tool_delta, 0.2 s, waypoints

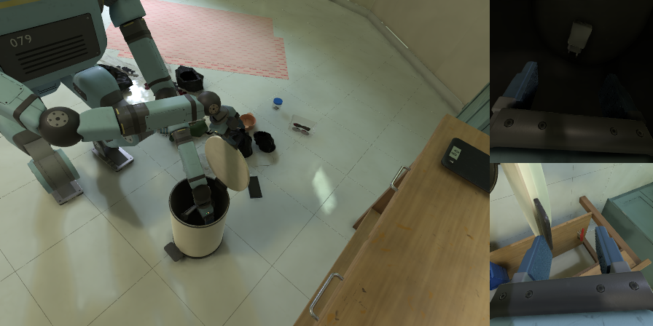R 71 732 725, 57 81 13, 41 -42 81, 59. L -11 1181 625, 13 99 -7, -50 13 86, 81. Camera 1373, 11 77 62, 99 -14 0

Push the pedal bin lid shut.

R500500500 L500500500500500500513
